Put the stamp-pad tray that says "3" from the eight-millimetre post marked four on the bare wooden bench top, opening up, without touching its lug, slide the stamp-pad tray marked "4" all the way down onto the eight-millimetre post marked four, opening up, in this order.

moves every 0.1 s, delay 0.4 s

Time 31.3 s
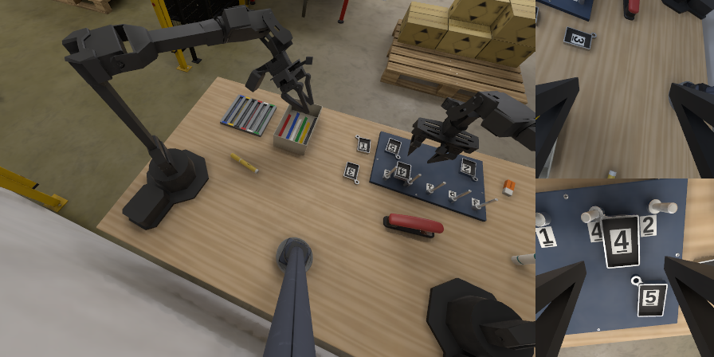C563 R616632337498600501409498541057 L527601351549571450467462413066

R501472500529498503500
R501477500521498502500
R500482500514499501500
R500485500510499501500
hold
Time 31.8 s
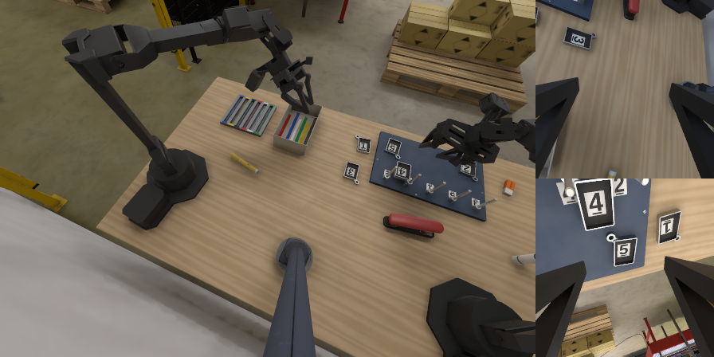C563 R615622336491589545410474534057 L527601351549571450467462413066

hold
hold
hold
hold
hold
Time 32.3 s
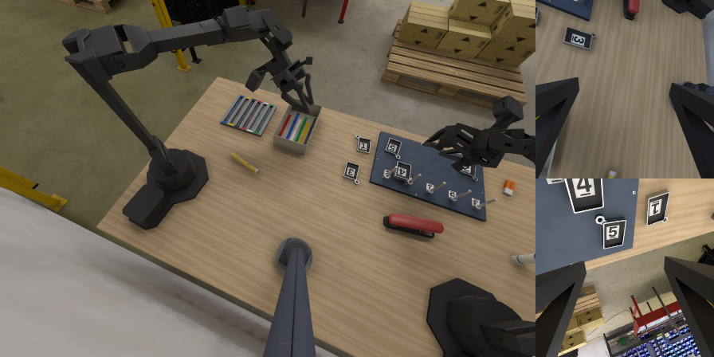C563 R615620336490582557409469529057 L527601351549571450467462413066

hold
hold
hold
hold
hold
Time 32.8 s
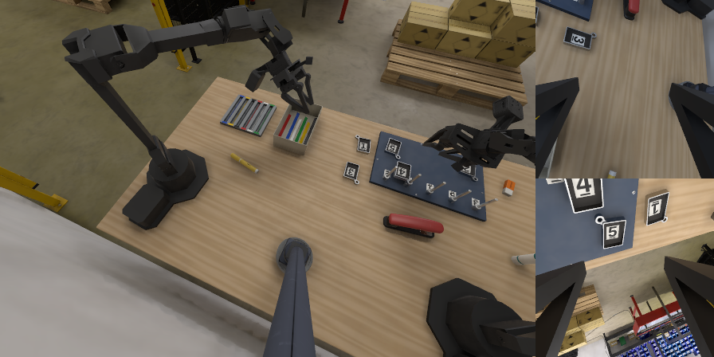C563 R615620336490582557409469529057 L527601351549571450467462413066

hold
hold
hold
hold
hold
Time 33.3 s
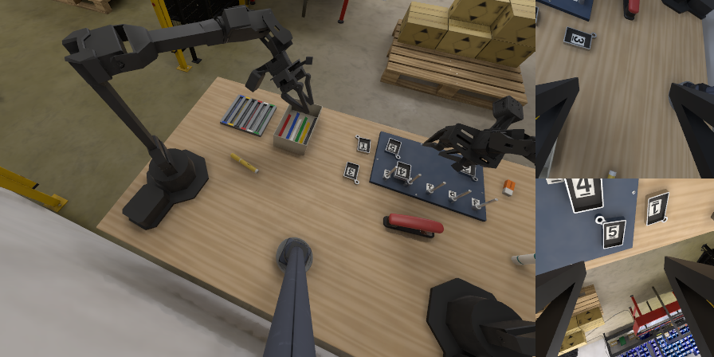C563 R615620336490582557409469529057 L527601351549571450467462413066

done
